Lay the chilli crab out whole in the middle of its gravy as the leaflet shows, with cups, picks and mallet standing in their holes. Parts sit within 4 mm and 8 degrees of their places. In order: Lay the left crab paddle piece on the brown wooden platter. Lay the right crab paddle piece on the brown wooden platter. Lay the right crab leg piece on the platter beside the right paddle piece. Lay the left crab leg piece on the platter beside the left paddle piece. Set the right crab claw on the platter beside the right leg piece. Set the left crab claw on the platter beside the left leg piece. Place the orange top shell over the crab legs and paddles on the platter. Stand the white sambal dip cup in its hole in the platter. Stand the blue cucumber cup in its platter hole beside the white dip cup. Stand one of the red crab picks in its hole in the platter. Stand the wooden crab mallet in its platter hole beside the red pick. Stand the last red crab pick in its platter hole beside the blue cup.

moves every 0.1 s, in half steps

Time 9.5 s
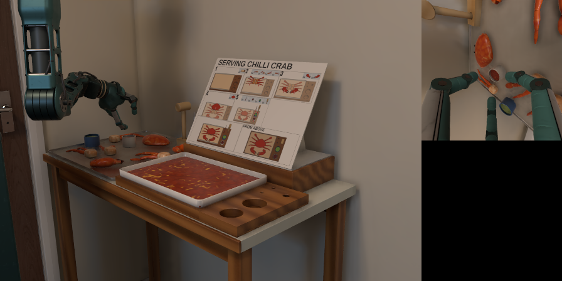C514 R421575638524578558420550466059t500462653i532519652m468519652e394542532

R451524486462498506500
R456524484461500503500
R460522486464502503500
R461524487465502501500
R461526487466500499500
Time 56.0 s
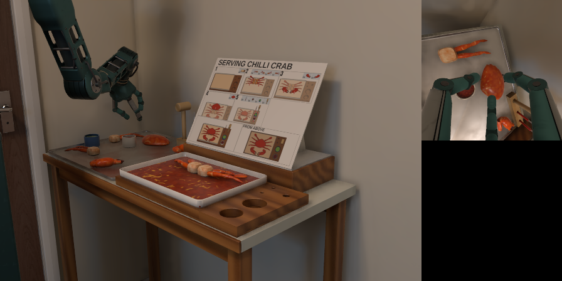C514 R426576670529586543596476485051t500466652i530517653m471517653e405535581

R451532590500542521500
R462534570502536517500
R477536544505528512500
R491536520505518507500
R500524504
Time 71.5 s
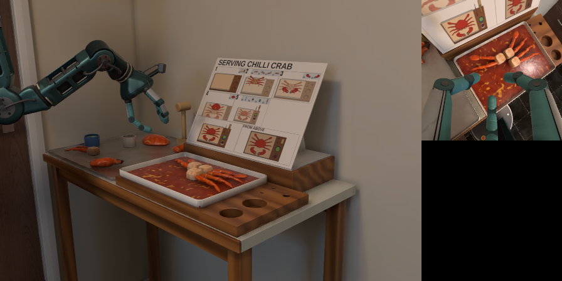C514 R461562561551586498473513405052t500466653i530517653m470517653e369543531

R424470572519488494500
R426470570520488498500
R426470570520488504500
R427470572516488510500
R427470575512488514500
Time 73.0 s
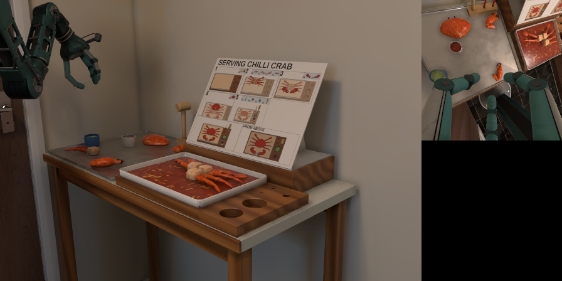C514 R397538625545588484487489401052t500466653i530517653m470517653e366533568

R430484566475498474500
R435488562480496475500
R449498548487496479500
R467508532493496483500
R485508516
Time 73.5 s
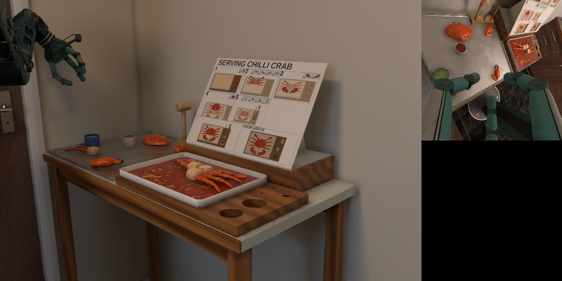C514 R384537638562574474486477404052t500466653i530517653m470517653e354525580

R497502503500498497500
hold
R502500499
hold
R500506500
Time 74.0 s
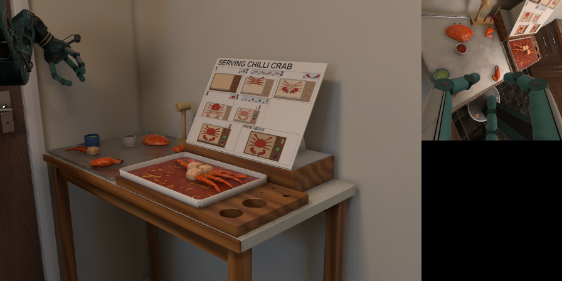C514 R384537638563573474487477403052t500466653i530517653m470517653e353525580

R500516500e500516500
R500526500e501530502
R500534500e500538503
R500544500e502542499
R500554500e500546494
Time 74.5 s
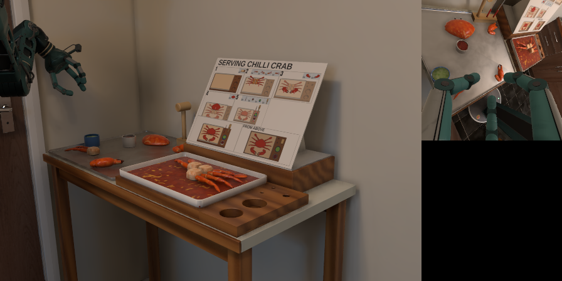C514 R384545638563573474487477403052t500466653i530517653m470517653e353533580

R500550500e502544496
R500542500e502542499
R500540500e500540500
R500538500e500540500
R500538500e500540500
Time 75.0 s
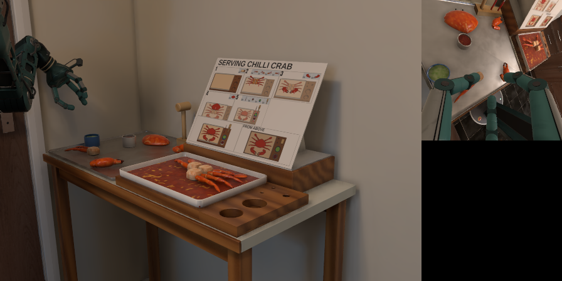C514 R384559638563573474487477403052t500466653i530517653m470517653e353545580

R500540500e500540500
R500538500e500540500
R500538500e500540500
R500540500e500540500
R502542499e502540499
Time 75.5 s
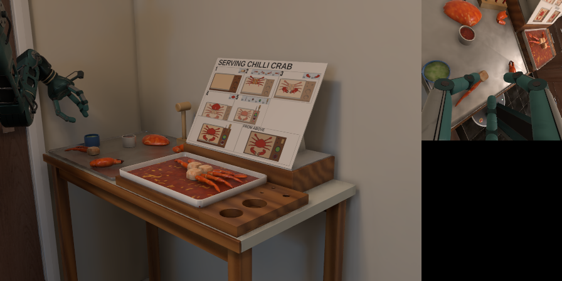C514 R384570638563573474487477403052t500466653i530517653m470517653e353556580

R502538499e500540500
R500536500e501540502
R500540500e500542500
R500542500e500542500
R500542500e500542500
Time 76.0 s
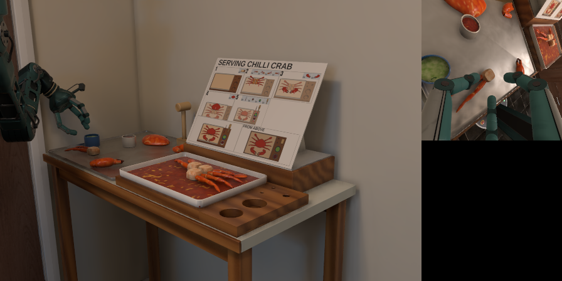C514 R384581638563573474487477403052t500466653i530517653m470517653e353568580

R500538500e501540502
R500530500e500538506
R500518500e500526506
hold
hold
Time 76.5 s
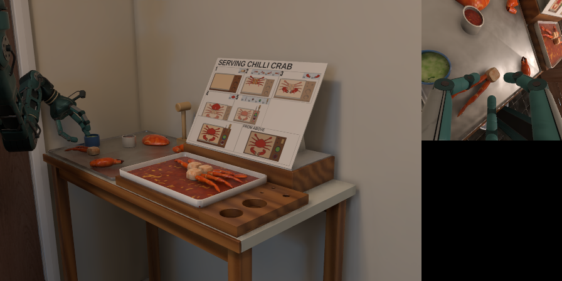C514 R384587638563573474487477403052t500466653i530517653m470517653e353575581

hold
hold
hold
R502520499
R500538497501498502500
R500542497
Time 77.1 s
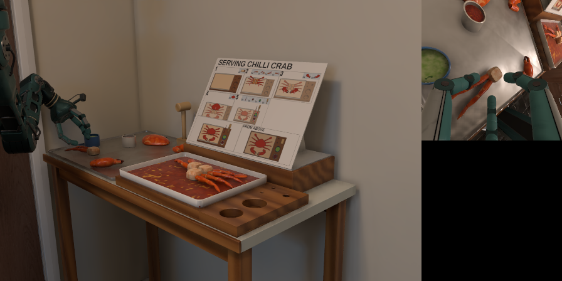C514 R384591638563574475487478403052t500466653i530517653m470517653e353577578

R502538499
R500532500
R500524500
R500512500
hold
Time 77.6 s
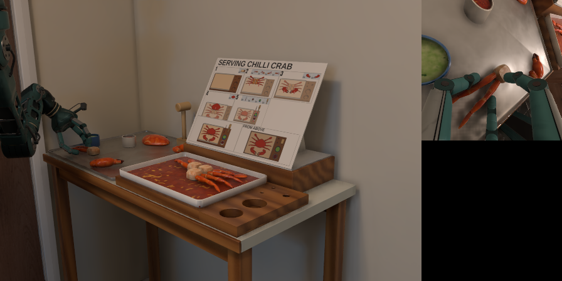C514 R384598638563574475488478403052t500466653i530517653m470517652e354579575

hold
Rt500506500i495497500m505497500
Rt500512500i490494500m510494500
Rt500511500i490494500m510494500
Rt500503498i496498498m505497498
Rt500507496i494496496m511494494
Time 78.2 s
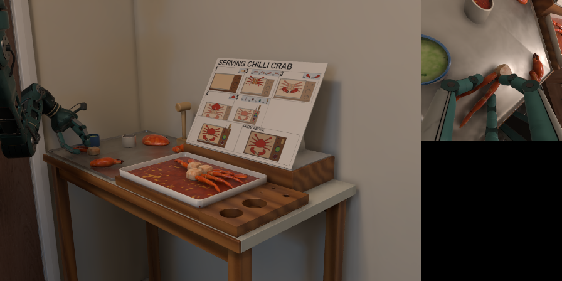C514 R384598638563574475488478403037t500472654i520512652m474515654e354579575

Rt500512494i489494493m517490491
Rm515491493
Rt500515494i492495496m516491493
R500496500i496498499
R500486500
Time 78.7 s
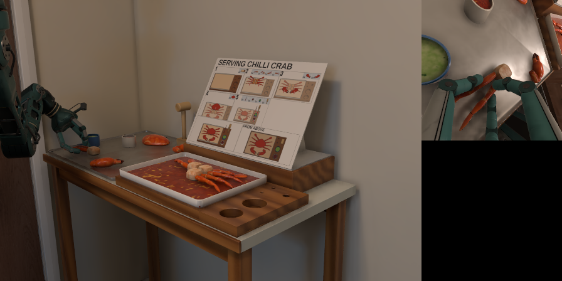C514 R384598638563574475488478403027t500472652i509505645m476514652e354579575

R500474500
R500466500
R500464500
R500466500
R500476500
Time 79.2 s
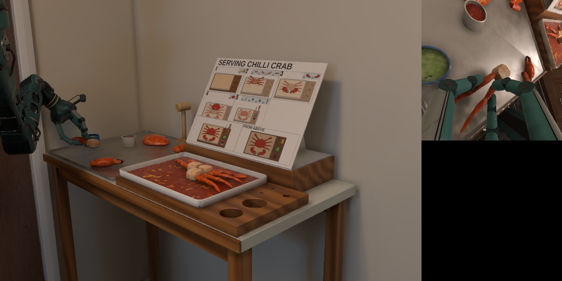C514 R384590638562574475488478403027t500472652i508505646m476514652e354577579

R500490500
hold
hold
R518486481499502498500
R539472463500504497500
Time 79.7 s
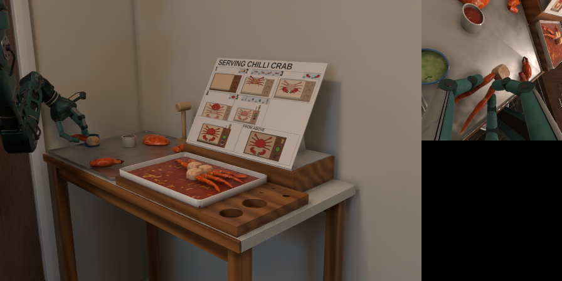C514 R385588637563574475488478403027t500472652i508505646m476514652e354577579

R556472448502506499500
R565476438500506500500
R571482432499504498500
R573484431500504497500
R573486431500506497500
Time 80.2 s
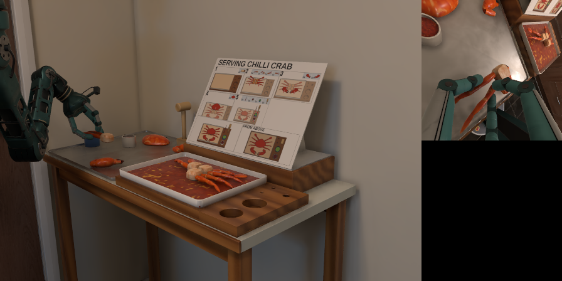C514 R403581619562573473483479404027t500472652i508505646m476514652e362582571

R573488431497506497500
R573490431497506497500
R574490430500506497500
R573490431500506497500
R573492431499506498500
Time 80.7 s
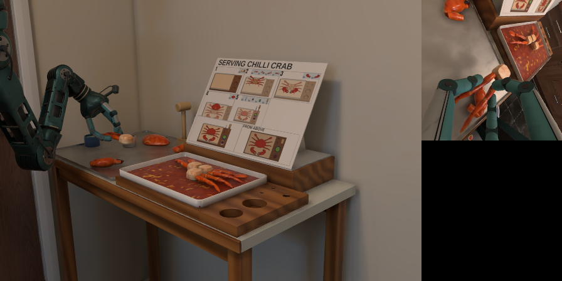C514 R423578599562572469477479405027t500472652i508505646m476514652e371585563

R573494431499506498500
R574494430500506497500m515490494
R573494431500506497500m515490494
R573496431499506498500m515490494
R573498431499504498500m516489493
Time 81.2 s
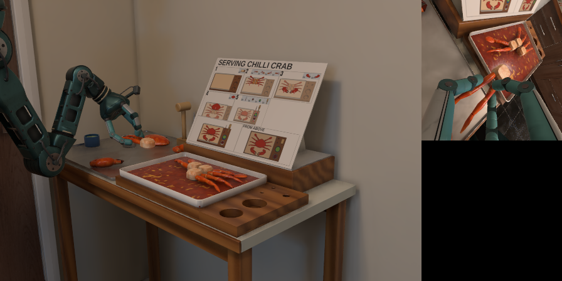C514 R443577580561571465472479406027t500473652i508505646m476514652e381587554

R573498431500504497500m516489493
R574500430500506497500m516489493
R573504431500506497500t500514495m516489493
R569506437500504497500m516489493
R562510443499504498500m515489493
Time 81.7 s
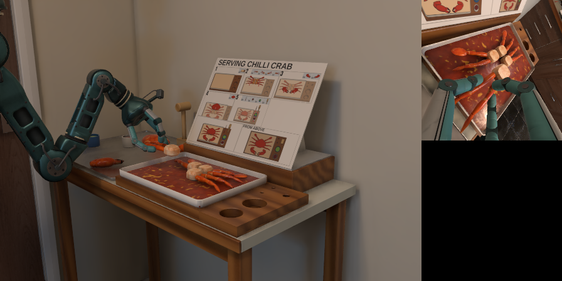C514 R463577560560571463467480408027t500472652i508505646m476514652e389587545

R544520459499504498500m515489493
R524526476m515489493
R509518489m515489493
Rm515489493
Rm515489493
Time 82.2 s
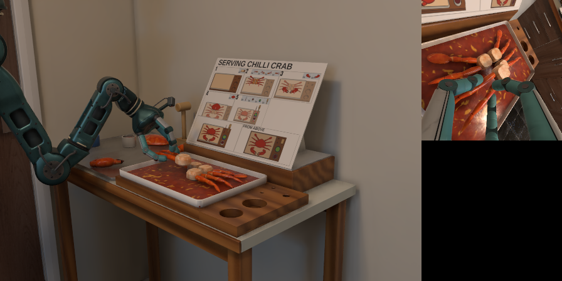C514 R470582554560570462465479408027t500472652i508505646m476514652e389587542

Rm515489493
R498500501m515489493
R500512503502502499500m515489493
R500524506m515489493
R498530504m515489493
R498530501m515489493
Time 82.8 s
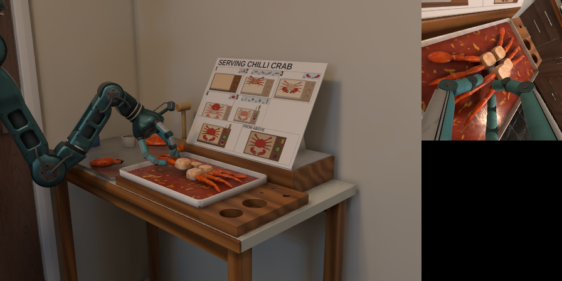C514 R470586554560570461464480409027t500472652i508505646m476514652e386589540

R500522500m515489493
R500516500m515489493
Rm515489493
R500502500m515489493
Rm515489493
Rm515489493
Rt500511496m511491495
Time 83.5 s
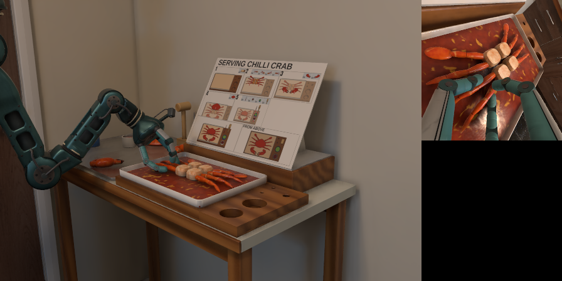C514 R470590554560570461464480409027t500472652i508505646m476514652e383589539

Rt500504499m504497499
Rt500499500m499500500
Rt500499500i501501500
R500500500t500498499i502501500m499501499
Rt500498500i503502501m499501500
